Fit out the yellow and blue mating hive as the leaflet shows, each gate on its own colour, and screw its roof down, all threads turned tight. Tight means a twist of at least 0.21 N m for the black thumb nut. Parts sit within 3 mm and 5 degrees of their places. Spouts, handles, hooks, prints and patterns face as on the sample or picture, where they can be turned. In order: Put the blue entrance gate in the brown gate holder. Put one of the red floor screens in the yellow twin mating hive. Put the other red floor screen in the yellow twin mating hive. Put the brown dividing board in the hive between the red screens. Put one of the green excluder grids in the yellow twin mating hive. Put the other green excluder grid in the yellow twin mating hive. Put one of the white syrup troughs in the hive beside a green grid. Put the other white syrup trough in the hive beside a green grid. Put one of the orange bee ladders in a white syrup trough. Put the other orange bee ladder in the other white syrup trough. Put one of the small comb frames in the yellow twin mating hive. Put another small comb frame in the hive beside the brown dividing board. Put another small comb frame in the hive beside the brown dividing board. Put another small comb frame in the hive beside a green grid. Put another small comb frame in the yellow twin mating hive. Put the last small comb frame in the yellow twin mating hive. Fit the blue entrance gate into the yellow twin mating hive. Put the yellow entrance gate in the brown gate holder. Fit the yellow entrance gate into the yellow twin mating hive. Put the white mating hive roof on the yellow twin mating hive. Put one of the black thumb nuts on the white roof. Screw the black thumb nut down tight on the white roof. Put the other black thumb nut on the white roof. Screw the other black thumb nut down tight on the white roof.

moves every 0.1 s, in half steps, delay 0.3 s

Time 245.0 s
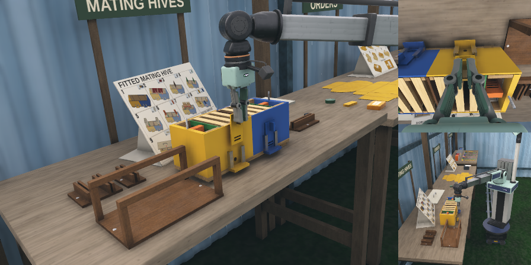C519 R520560456501600499425500434007e544506461

R498524503
R499532502
R500542500
R500552500
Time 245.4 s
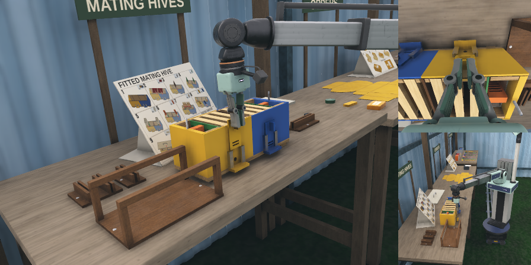C519 R519563458504600496425500434007e542509463

R500554500
R500544500
R500532500
R500518500
